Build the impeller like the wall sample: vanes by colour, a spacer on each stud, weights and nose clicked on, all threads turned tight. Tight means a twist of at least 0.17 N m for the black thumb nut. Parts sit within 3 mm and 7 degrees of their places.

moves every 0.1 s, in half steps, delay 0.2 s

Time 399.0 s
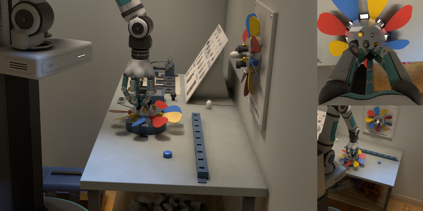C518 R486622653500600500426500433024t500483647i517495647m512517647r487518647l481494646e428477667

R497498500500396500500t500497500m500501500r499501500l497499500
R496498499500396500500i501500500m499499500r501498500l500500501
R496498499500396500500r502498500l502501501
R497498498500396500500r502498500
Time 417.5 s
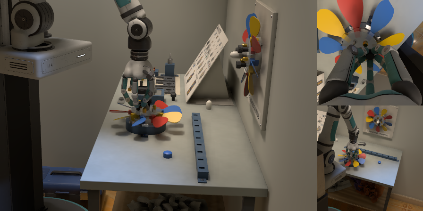C518 R486624653500600501421500561021t500482647i517494647m512515647r489515648l483494647e429478667

R498500499500602500500t500506497i493503496m496495497r505493496l506500497
R498500499500604500500t500512495i487506492m492491492r508487492l513499493
R498500499499604502500t500516492i481508488m489486488r511483488l519499489
R497500498499604502500i482507489r511484489l520500489
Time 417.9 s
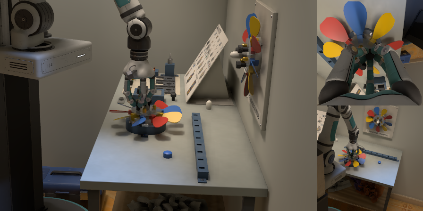C518 R486624653500600501483500599018t500482647i516494647m510513647r491513647l483497647e429478667

R497500498500604500500t500514493l519499489
R497498498500604500500l519498489
R498498499500604500500
R498500499500606500500
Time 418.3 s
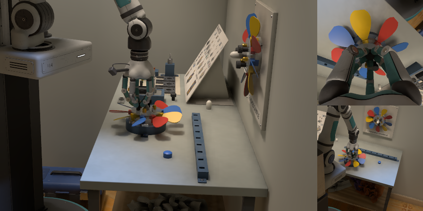C518 R486624653500600500557500582017t500483647i516495646m510513646r492514647l484497646e429478667

R496500499500606500500m489487490r509484490l519497490
R496498499500604500500
R496498499500604500500
R497500500500604500500r510484489l520496489
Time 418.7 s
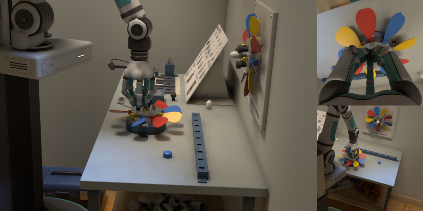C518 R486624653500600500598500518017t500483647i516495646m510513646r491513647l484497646e429478667

R497500500501604498500
R496500499501604498500
R496500499500606500500
R496500499500604500500
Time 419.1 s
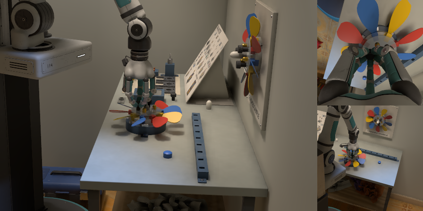C518 R486624653500600500583500444017t500483647i516495646m510513646r491513647l484496646e429478667

R496500499500604500500
R497500500500604500500
R497500500500604500500
R497500500500604500500m489488491r509484490l521496489
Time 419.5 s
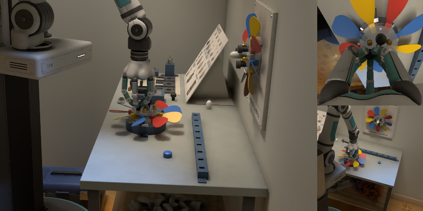C518 R486624653500600500520500402017t500483647i516494646m510513646r491513647l484496646e429478667

R498500499500606500500
R498500499500606500500
R497500500500604500500
R497500500498604499500
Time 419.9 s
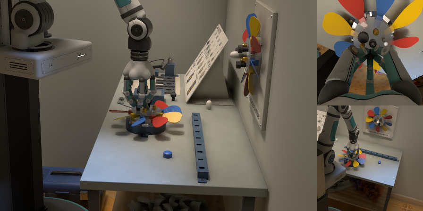C518 R485624653500600500445500416017t500483647i516495646m509513646r490513647l484494646e429478666

R497500500498604499500
R498500499500598500500t500514492i482505489m491487491l520500488
R498500499500584500500
R498500499500562500500
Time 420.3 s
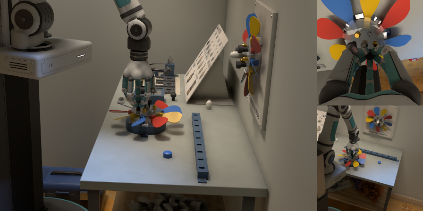C518 R485624653500600500403500477017t500483647i516495646m509513646r490513647l484494646e429478667

R498500499500530500500
hold
hold
R498500499500496500500t500512494i485503492m493490493r508488492l516501492
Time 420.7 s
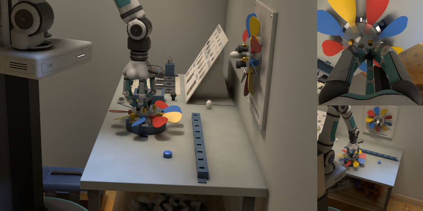C518 R485624653500600500400500505017t500483647i516495646m509513646r490513647l484494646e429478667

R498498499500488500500t500504498i494501497m497496498r503495497l506500497
R498496499500466500500t500499500i501500500m501500500r500501500l500499500
R498492499500442500500
R498490499500420500500m501500500r500500499l500500499
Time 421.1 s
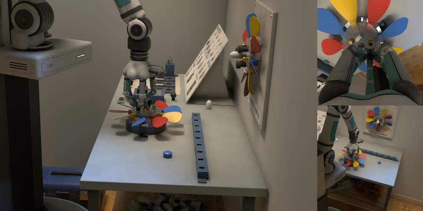C518 R485624653500600500400500494019t500482647i517494647m510514647r489513647l483493647e429478667

R498488499500404500500t500499499i501500499m500501499r500500499l500500499
R498490499500398500500t500498499i502499499m501502499r499502499l498500499
R498494499501396498500t500496500i504498500m502503500r498503500l497499500
R497498500501396498500t500497500i503499500r498503500l497500500
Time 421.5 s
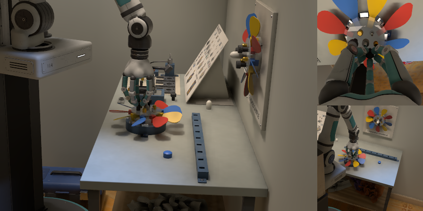C518 R486622653499600500426499433022t500480646i518494646m511515646r489515647l482493646e428477667

R496498499500396500500t500499500
R497498498500396500500m501501500
R498498499500398500500i500500501r500501500
R498498499500398500500
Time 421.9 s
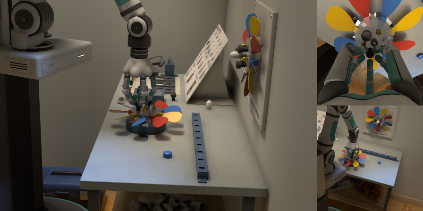C518 R485622653500600500494500400028t500477647i521493646m512517646r487517647l479492646e427477667

R498498499500396500500l500501500
R498498499500396500500
R497500500500396500500
R497500500500396500500
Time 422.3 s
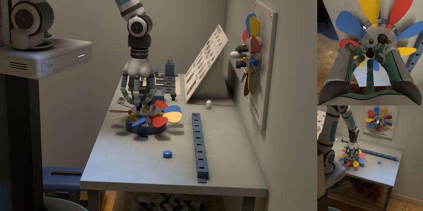C518 R486622653500600500565500424028t500477647i521493647m513518646r487518647l479493646e427477667

R498498499500396500500
R498498499500396500500
R498498499500398500500
R496498499500398500500
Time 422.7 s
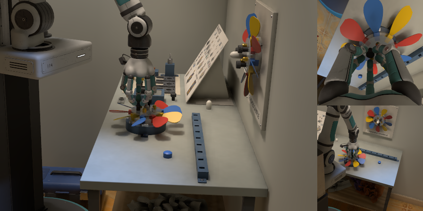C518 R486622653500600500600500492028t500477647i521493647m513518646r487518647l479493646e427477667

R496498499500396500500
R497498500500396500500
R498500499500396500500
R498502499500396500500
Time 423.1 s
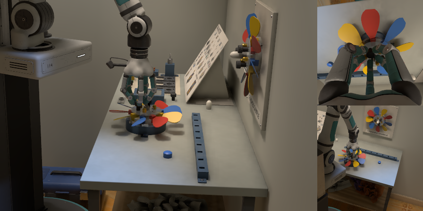C518 R485622653500600500570500571028t500477647i521493647m513518646r487518647l479493646e427477667

R498504499500400500500
R498506499500410500500
R498508499500428500500
R498504499500458500500
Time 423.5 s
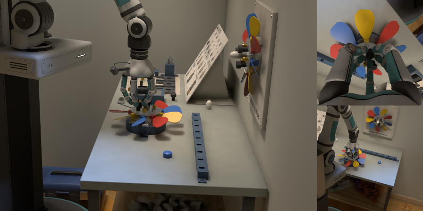C518 R486623653500600500514500599028t500477647i521493647m513518646r487518647l479493646e428477667

hold
R496498499
hold
hold
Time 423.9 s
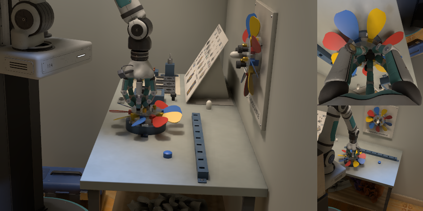C518 R486624653500600500495500600028t500477647i521493647m513518646r487518647l479493646e429478667

hold
R498500499500504500500t500503500i496501499m498498500r502497500l503501500
R498500499500512500500t500505500i494502499m497497500r503496500l504501500
R498498499500532500500t500505500i495502500m497496500r503496500l504501500
R497498500501556498500t500505500i496501500m497496500r503496500l505501500
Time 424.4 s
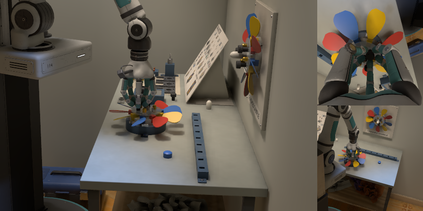C518 R486624653500600500498500600026t500479647i519494647m512517646r488517647l480494646e429478667

R498498499501578498500t500505500i501500500m501500500r500499500l505501500
R498498499500594500500t500503498i495502497m497497498r503495497l504501498
R498500499500602500500t500509494i486506492m491489492r508487492l512504492
R498500499500602500500t500515490i478508486m485482486r509480487l520506486
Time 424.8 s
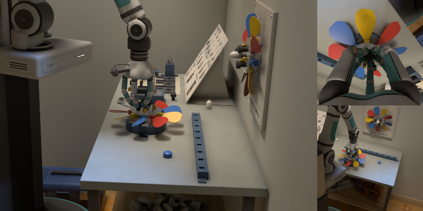C518 R486624653500600500543500590020t500483648i517494647m512515647r491516647l483495648e429478667

R497500498500602500500t500518489i476510484m485481485r506478486l523506484
R497500498499604502500t500517490r506478487l522505486
R498498499500604500500i477510485m486482486
R498498499500606500500r507478486l522506486
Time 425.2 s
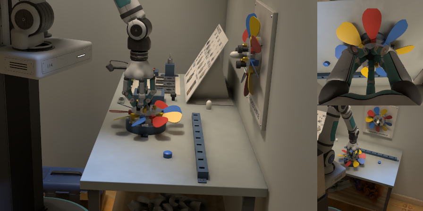C518 R486624653500600500597500526017t500484646i515494646m510513646r493515646l484495646e429478667

R498498499500608500500i478509485m487482486r507478486
R498498499500608500500
R497500498500608500500i478510485m486485487r506477486l523506485
R497500498500608500500t500515491i481509487m489485489r505479488l520505487
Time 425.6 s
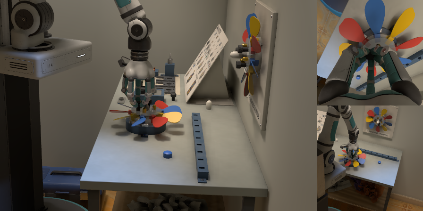C518 R486624653500600500591500458016t500483646i515494646m510511645r493515646l484495646e429478667

R496498499500608500500t500517490i478510485m488483487r506478487l522507485
R496498499500606500500r507478486
R496498499500606500500i478509485
R496498499500608500500
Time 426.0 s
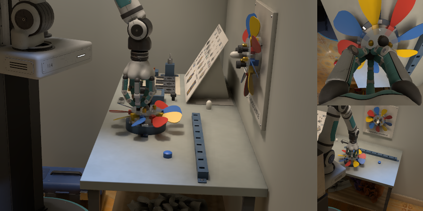C518 R486624653500600500533500406017t500483646i515495646m509513646r492514646l484494646e429478667

R496500499500610500500i480513485r505477486l523505485
R496500499500606500500i482515486m484485487r503475486l524501485
R497498500500592500500i481515486r502475487l525500485
R497498500500572500500i481516486r501474487
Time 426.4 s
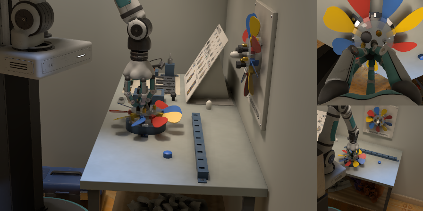C518 R486624653500600500455500410017t500483646i514491646m512511645r494515646l483497646e429478667

R498498499500540500500t501517489m483486487l525499484
Ri481518485m482487487r499473486l525498484
R498498499500504500500
Rt501517490i482519485m481488488l526496485
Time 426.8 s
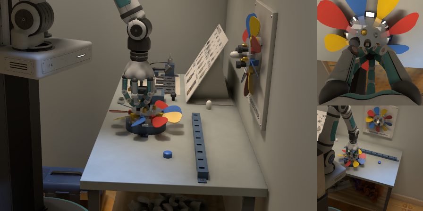C518 R486624653500600500423500436017t500483646i513491646m513510645r495515646l483498646e429478667

hold
Rt501512493i486514490m488490492r503481490l519498490
R498500499t500504498i496504498m496497498r500494498l506500497
Rt500499500i501500500m500500499r499500500l500501500
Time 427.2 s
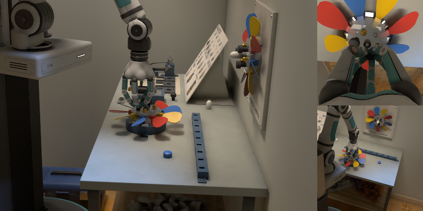C518 R486624653500600500423500436018t500483646i514491646m513510646r495516646l483498646e429478667

R498502499m500501500r499500500l499500500
Rt500499500r499500500
R496498499i501500500m500501500r499500500l500499500
R496492499t500497500i503500500m502503500r497502500l498498500
R497480500t500492500i509500500m503508500r492505500l493495500
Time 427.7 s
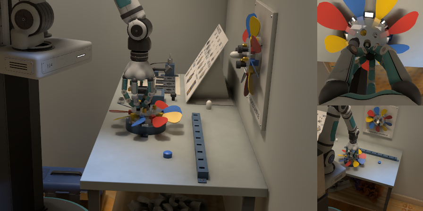C518 R486624653500600500422500437021t500481646i515490646m514512646r495518646l481498646e429478667

R498472499t500489500i513500500m504511500r490507500l491494500
R498472499t500488500i513499500m505512500r490508500l489494500
R497478500500498500500t500490500i512498500m505511500r491508500l490495500
R501486506500488500500i507499500
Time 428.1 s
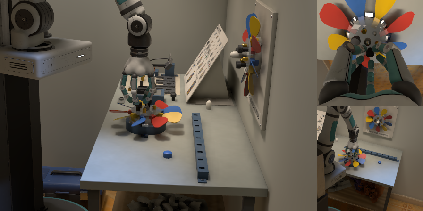C518 R486619653500600500422500437045t500468646i528489646m518523646r484525646l471491646e425476668

R506494515502472501500
R513498530503450500500
R519500541503430500500
R523500549504416501500
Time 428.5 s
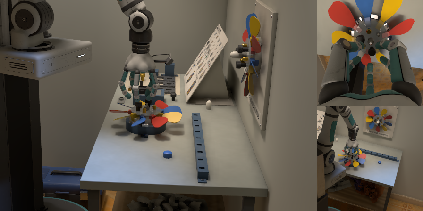C518 R487618657500600501437500422056t500464646i534489646m521529646r479529646l466489646e425476669

R524498552506410499500
R522498554507408498500
R524498555505408496500
R525498553506410495500
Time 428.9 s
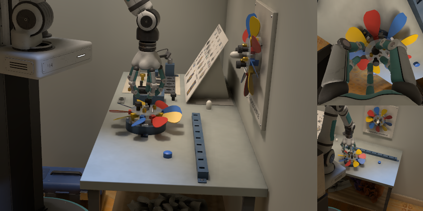C518 R493618668499600503498503400056t500464646i534489646m521529646r479529646l466489646e429477672

R525498553506410495500
R525498553506408495500
R524498555506408495500
R525498553506408495500
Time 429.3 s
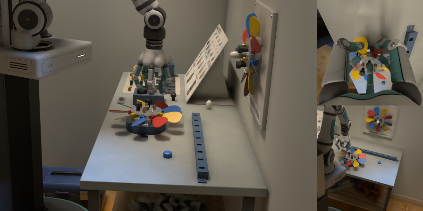C518 R499618682498600507568506427056t500464646i534489646m521529646r479529646l466489646e432479676

R525498553508408493500
R524498555507408490500
R522498554507410490500
R525498553507410490500
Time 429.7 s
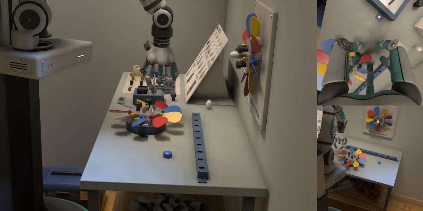C518 R505618694498599510599503488056t500464646i534489646m521529646r479529646l466489646e437481680

R525498553507408490500
R524498552506408489500
R522498554507410488500
R524498555508410489500
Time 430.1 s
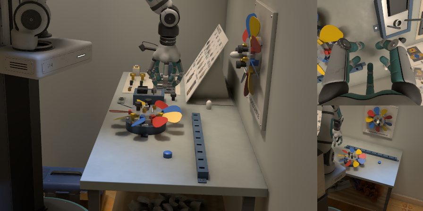C518 R510618705497599512589497546056t500464646i534489646m521529646r479529646l466489646e441484684

R525498553507410488500
R525498553508410486500
R524502552509410484500
R523516549508414486500
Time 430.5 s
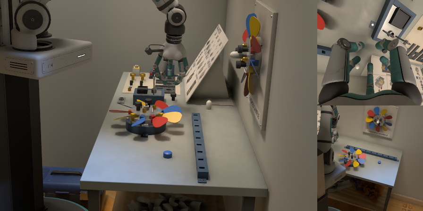C518 R516618717496599515540487591056t500464646i534489646m521529646r479529646l466489646e445487689

R519534544507426488500
R513550532504446491500
R507558518503466492500
R502546507
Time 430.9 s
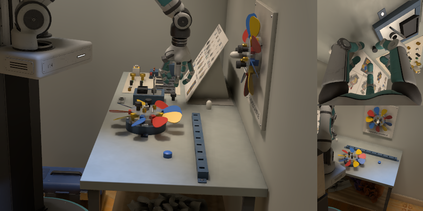C518 R520626727495598518486482597056t500464646i534489646m521529646r479529646l466489646e451494693

R497526500501496498500
R497508500
hold
hold
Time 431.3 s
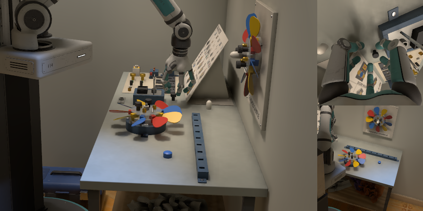C518 R521633728496598518478481596056t500464646i534489646m521529646r479529646l466489646e455498695

Rt500501500i499501500l501500500
Rt500506502i496502501m500500501l504501501
hold
Rt500506502i496501501l504502501
Rt500506502i496501501l504502501
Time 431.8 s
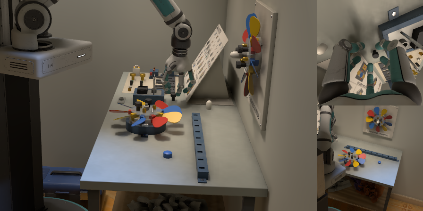C518 R521633728496598518479481596053t500468648i531490647m521529647r479529646l469489647e455498695

Rt500507501i496501501l504502501
Rt500509499i496501501l504501501
Rt500512497i496501501l504501501
Ri496501500l504501500
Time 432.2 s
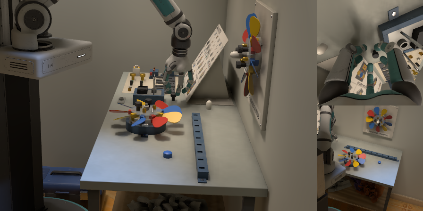C518 R521633728496598518479481596048t500477649i527491649m521529647r479529646l473491648e455498695

Ri496502500l504501500
Ri495502500l505502500
Ri495502500l505502500
Ri494502499l506502499
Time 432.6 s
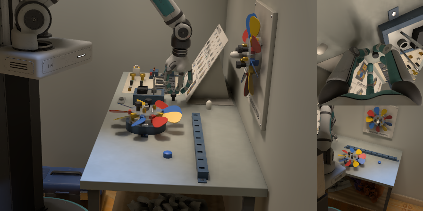C518 R521633728496598518479481596042t500486647i522493649m521529647r479529646l477493649e455498695

R498500499
R497504500i495502498l505501498
R496510505l504501499
R497522510i497501499l503501499
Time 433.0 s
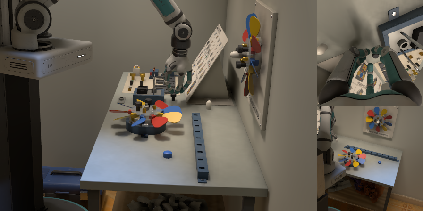C518 R521633728496598518479481596042t500486647i516495648m521529647r479529646l483495648e455498695

R496534515
R495536514
R494528511
R495518506
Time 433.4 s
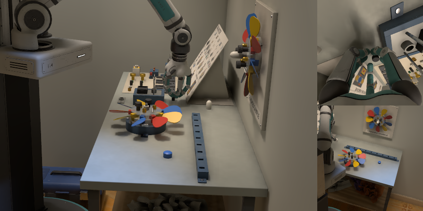C518 R520640731496598518479481596042t500486647i514496647m521529647r479529646l486495647e458502697

R495510504
R494504501
hold
hold
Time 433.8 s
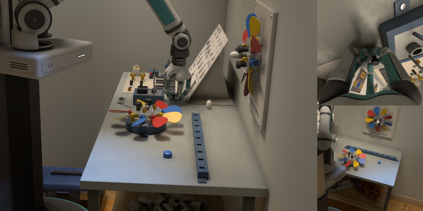C518 R520643732496598519479481596040t500486647i514496647m518528646r479529646l486495647e459504698

Rm501498501r501498501
hold
Rr501498501
Rm502499500r502498501
hold
Rm502499500
Rr503498500
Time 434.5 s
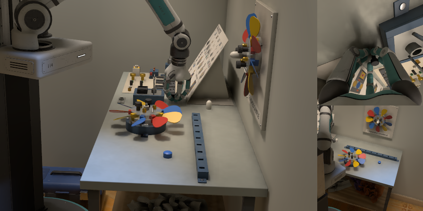C518 R520643732496598519479481596037t500486647i514496647m517526647r480527648l486495647e459504698

hold
hold
R498498493
R499498484
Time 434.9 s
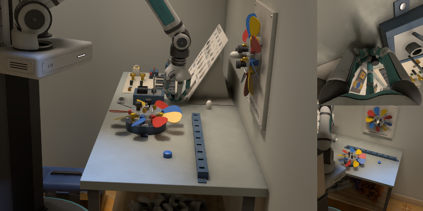C518 R520643732496598519479481596036t500486647i514496647m517526647r481526648l486495647e459504698

R501498471
R505498464
R507498460
R507498460m500499500r501499500
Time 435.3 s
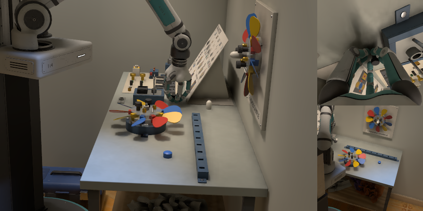C518 R521643727496598519479481596036t500486647i514496647m519525647r482526648l486495647e460503696

R507496460
R506498462r502498500
R504498471
R501500481m500499501
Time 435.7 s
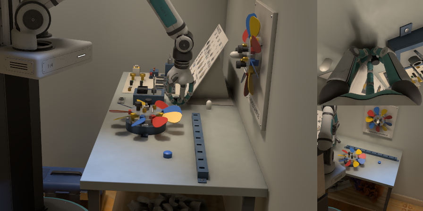C518 R523643718496598519479481596035t500486647i514496647m520525647r482525648l486495647e461503691

R500500490r502499500
Rm500499500
Rr502499500
Rm500499500
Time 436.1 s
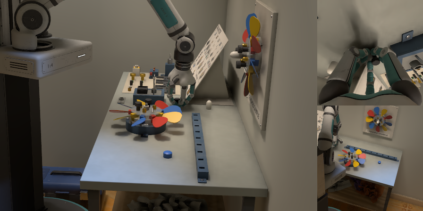C518 R523643716496598519479481596034t500486647i514496647m521524648r484524649l486495647e461503690

Rm502503500r498502500
hold
hold
Rm501503500r498502500
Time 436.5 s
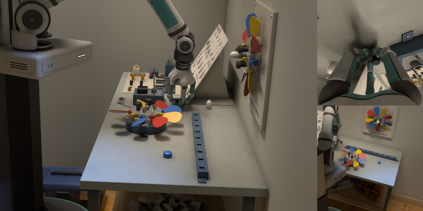C518 R523643716496598518479481596037t500486647i514496647m523526648r482525649l486495647e461503690

Rm500503500r498502500
hold
Rm499502499r498502500
Rm499501499
Rr498502500
Rr499502500
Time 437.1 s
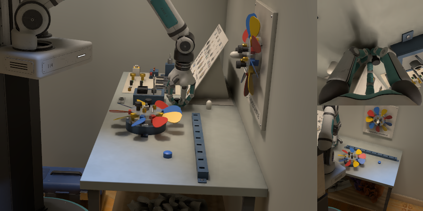C518 R523643716496598518479481596041t500486647i514496647m522529647r479528649l486495647e461503690

Rr499502500
Rr499502500
hold
Rr499502499
R498494499r499501499
R498488499r500500499
R497480500r501499499
R497476500
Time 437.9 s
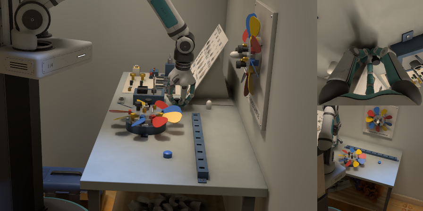C518 R523642716496598518479481596043t500486647i514496647m522530647r478531648l486495647e461503690

R498476499
R498482499
R498488499
hold
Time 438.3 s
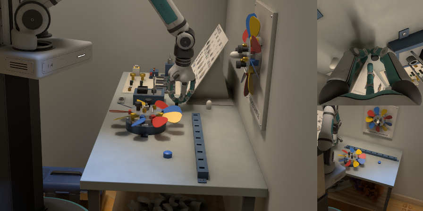C518 R523638716496598518479481596043t500486647i514496647m522530647r478530647l486495647e459501690

hold
hold
R496484505496500499500t500491500i508497500m492489500r508488500l492497500
R495472514490500497500t500488500i511496500m494492500r506491500l489496500
